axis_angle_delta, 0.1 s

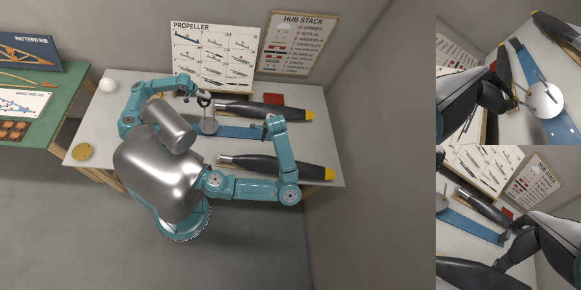R 452 -293 355, 0 0 -100, 97 26 0, 96, tips 15 -12 123, 21 106 124, 4 106 125. L 488 103 221, 0 0 -100, -71 71 0, 3, tips 16 -34 124, 16 -59 125, 7 -45 63. Base. Camera -152 -368 1199, 41 23 -88, 55 -83 4

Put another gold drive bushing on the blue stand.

right position: 0.0 0.0 0.0
left position: 0.1 0.0 -0.9; rotation: 0.16 -0.98 -0.09 0.1; gripper: 0.0; thumb: 0.2 -1.1 -0.4; index: 0.1 1.0 -0.3; middle: 0.0 0.0 0.0
base: 0.0 0.0 0.0
